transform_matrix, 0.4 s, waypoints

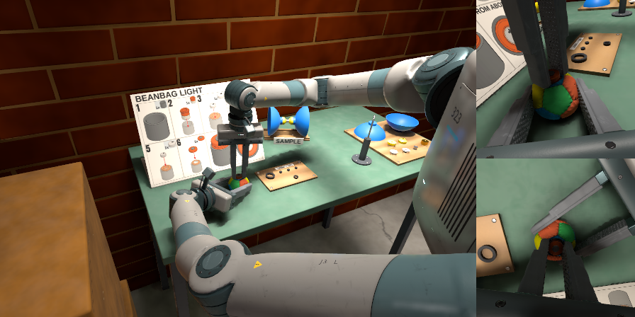R 514 -345 62, 0 0 -100, 94 33 0, 20. L 510 -349 20, -40 -87 -31, -91 42 0, 56. Base. Camera 376 406 616, 16 -82 -55, -98 -20 2
right matrix: -0.328 0.945 0.000 0.514 0.945 0.328 0.003 -0.345 0.003 0.001 -1.000 0.062; gripper: 0.020
left matrix: -0.127 -0.908 -0.398 0.510 -0.278 0.418 -0.865 -0.349 0.952 0.001 -0.305 0.020; gripper: 0.056
base: 0.000 0.000 0.000

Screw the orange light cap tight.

right matrix: -0.116 0.993 -0.003 0.514 0.993 0.116 0.003 -0.346 0.003 -0.003 -1.000 0.061; gripper: 0.011
left matrix: -0.130 -0.909 -0.396 0.511 -0.277 0.416 -0.866 -0.348 0.952 -0.003 -0.306 0.020; gripper: 0.055
